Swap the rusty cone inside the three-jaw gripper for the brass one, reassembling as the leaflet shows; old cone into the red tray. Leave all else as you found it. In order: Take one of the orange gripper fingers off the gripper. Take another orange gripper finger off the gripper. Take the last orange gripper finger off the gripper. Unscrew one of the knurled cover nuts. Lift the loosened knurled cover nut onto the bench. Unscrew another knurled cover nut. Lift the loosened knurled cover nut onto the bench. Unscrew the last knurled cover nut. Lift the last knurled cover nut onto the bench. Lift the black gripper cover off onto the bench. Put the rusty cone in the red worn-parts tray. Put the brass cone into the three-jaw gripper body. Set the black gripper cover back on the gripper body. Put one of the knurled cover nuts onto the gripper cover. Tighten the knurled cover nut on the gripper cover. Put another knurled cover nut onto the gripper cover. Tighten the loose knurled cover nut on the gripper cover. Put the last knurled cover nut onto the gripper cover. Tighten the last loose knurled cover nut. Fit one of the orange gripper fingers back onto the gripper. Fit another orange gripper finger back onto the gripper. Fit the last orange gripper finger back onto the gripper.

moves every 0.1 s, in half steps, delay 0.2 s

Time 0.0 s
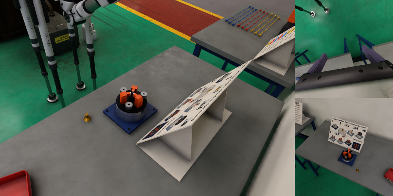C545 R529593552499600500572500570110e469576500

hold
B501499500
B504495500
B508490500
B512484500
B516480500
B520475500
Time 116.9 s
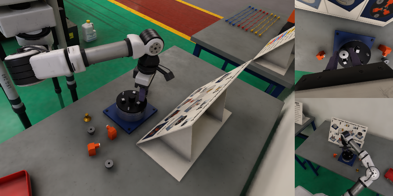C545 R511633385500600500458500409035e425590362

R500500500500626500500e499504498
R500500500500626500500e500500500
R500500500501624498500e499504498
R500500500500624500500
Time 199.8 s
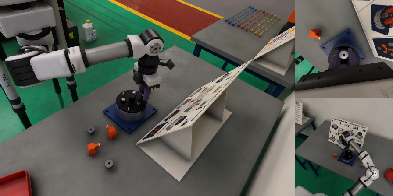C545 R511633385500600500550500413026e425591362

R501500502500626500500e500500500
R500500500500626500500
R500500500502624499500e501508498
R500500500501624498500e499502498
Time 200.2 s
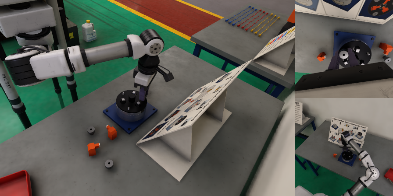C545 R511633385500600500453500412026e425590362

R501500502499626498500e501510496
R501500502499626498500
R501500502502626499500e500502500
R500500500502626499500e498500499
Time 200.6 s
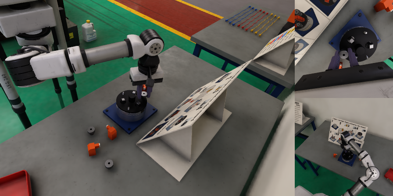C545 R511633385500600500402500481026e425591362

R501500502501626498500
R501500502499618498514
R501500502499576498509
hold
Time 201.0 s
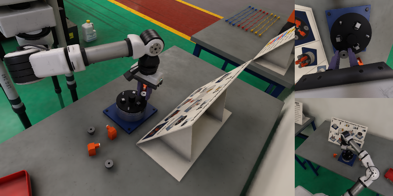C545 R511633385500600500424500565026e425589363

R500500500500504500500
R499500498500492500500
R500500500500450500500
R500500500500404500500e508536485
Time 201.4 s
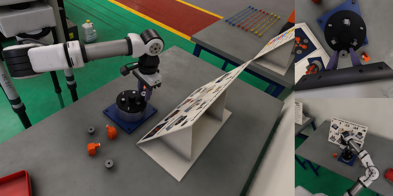C545 R511633385500600500441500580035e424586364

R500502500500380500500
R501502498500376500500
R500498500498374501500
R500498500498374501500
